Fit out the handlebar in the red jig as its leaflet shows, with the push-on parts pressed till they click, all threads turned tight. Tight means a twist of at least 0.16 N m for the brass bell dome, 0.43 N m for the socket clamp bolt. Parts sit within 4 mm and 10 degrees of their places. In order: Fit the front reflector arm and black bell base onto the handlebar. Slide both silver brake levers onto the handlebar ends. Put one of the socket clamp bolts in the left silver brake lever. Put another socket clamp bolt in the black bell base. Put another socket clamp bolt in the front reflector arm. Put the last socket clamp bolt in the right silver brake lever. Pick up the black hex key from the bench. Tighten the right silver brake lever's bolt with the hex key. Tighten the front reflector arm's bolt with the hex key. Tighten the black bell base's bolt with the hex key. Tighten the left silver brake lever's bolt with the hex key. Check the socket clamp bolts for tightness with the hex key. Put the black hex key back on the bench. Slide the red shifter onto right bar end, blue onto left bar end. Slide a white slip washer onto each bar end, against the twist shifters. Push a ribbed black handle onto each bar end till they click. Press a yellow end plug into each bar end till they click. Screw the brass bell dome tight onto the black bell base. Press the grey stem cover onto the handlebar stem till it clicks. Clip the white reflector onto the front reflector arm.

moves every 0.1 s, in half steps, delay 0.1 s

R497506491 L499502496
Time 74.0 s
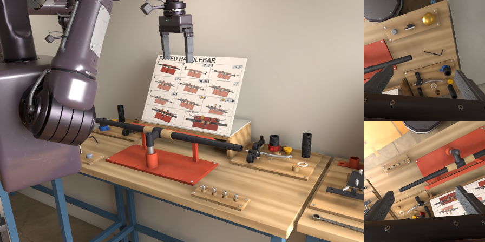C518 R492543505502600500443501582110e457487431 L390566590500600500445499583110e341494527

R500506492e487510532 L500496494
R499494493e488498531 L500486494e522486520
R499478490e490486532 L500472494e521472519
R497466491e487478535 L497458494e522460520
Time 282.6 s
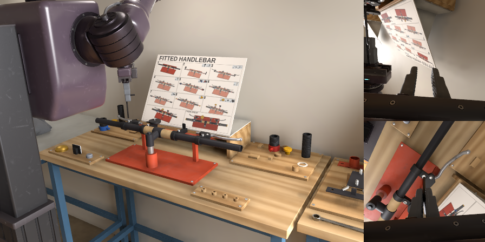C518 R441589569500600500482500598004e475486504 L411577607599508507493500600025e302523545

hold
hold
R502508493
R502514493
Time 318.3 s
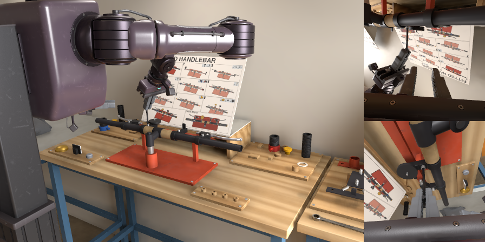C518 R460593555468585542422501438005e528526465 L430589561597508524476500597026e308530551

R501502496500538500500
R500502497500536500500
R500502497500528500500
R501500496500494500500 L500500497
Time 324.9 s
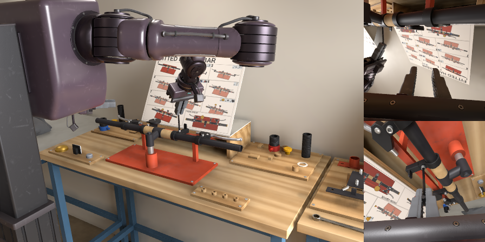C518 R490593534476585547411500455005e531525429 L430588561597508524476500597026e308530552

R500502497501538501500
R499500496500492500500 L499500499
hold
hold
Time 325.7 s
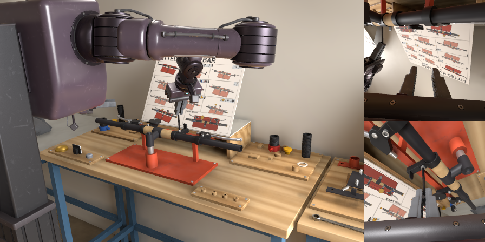C518 R490593534480585549408500462005e531525428 L430588562597508524476500597026e308530551

R500502497500524500500
R499502499500524500500 L499502496
R499504499501526501500
R499504499503526500500
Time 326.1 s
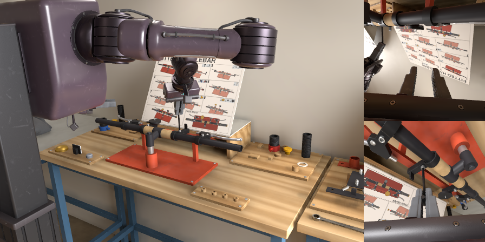C518 R490593534489585551402500478005e531526429 L431588561597509524476500597026e308530551

R499504499503518500500
hold
hold
R500504500500496500500
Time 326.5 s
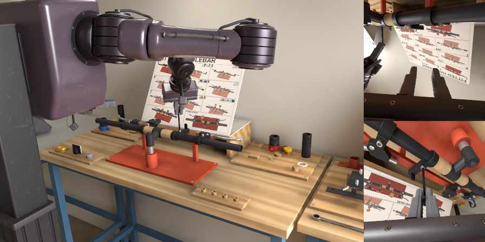C518 R490593534492585552401500484005e531526430 L430588561597508524476500597026e308530551

R500504503500484500500
R500504503501478499500
R500504503501476499500
R501504501501476499500
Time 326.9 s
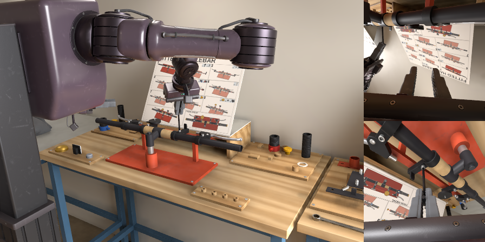C518 R490593534484585550405500469005e531526429 L430588561597508524476500597026e308530552

R501502501501476499500
R501500501501484499500
R500496500
R500488500e504494521
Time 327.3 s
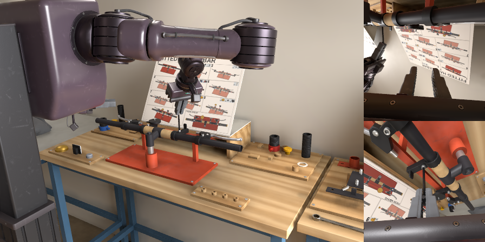C518 R490593535478585547409500458005e531526429 L431588561597509524476500597026e308530551

R500482500
R500488497
hold
hold
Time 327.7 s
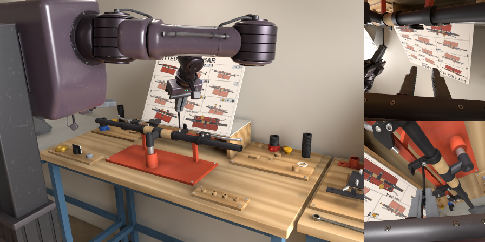C518 R490590535478585548409501458005e531524429 L430588561597508524476500597026e308530551

hold
hold
hold
R499502499
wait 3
R503490492501498501500
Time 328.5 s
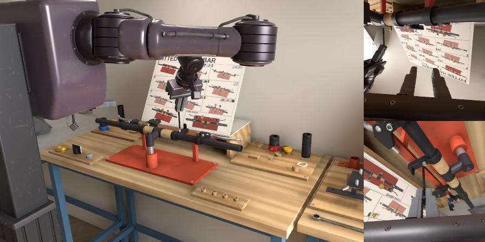C518 R490591535478585548409501458005e531524429 L430588561597508524476500597026e308530551

R510482485501496501500
R527480473500494500500
R546484461500490500500
R561492454500488500500
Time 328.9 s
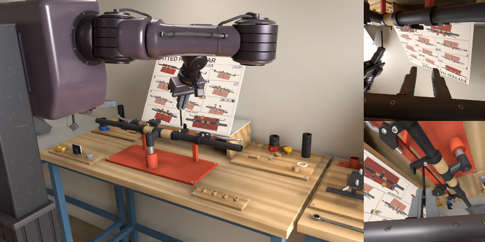C518 R493587532477585548410501456005e531523425 L430588562597508524476500597026e308530551

R566500453500488500500
R556508460500490500500
R540516469500492500500
R523520480
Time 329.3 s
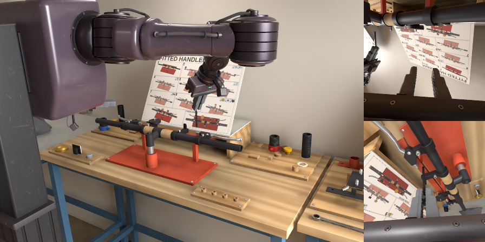C518 R507587523473585546415501448005e528522413 L431588561597509524476500597026e308530551

R510516490499498499500
R503510494
hold
hold
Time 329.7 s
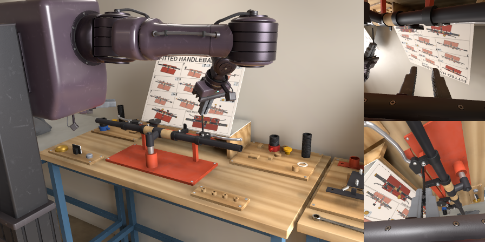C518 R510590521472585544416500446005e527522412 L431588561597509524476500597026e308530551

hold
R497504497
R497510497
R497516497
R497516497
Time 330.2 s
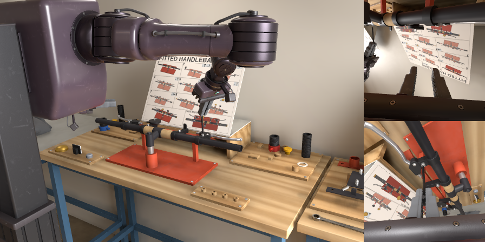C518 R510591521472585545416500446005e527522412 L431588561597508524476500597026e308530551

R497510497
hold
hold
R499502496501512501500
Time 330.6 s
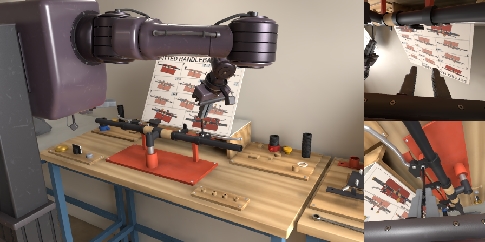C518 R510593521472585545416501446005e527522412 L431588561597508524476500597026e308530551

R500502494501524501500
R501502496501530501500
R500502497499530501500
R500502497499532501500
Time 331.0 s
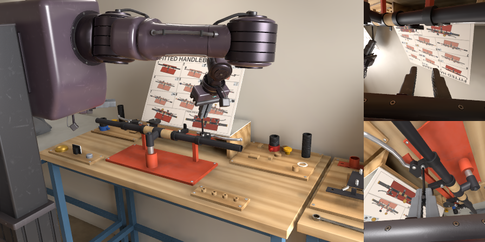C518 R510593521480585549407500462005e526522409 L430588561597508524476500597026e308530551

R499502496500532500500
R499502496501522499500
R500502497500512500500
hold
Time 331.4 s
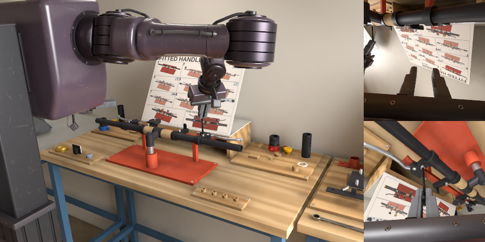C518 R510593521486585551403500475005e525522408 L431588561597508524476500597026e308530552

hold
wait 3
R500502497501496499500
R500502497501486499500
R500502497500482500500
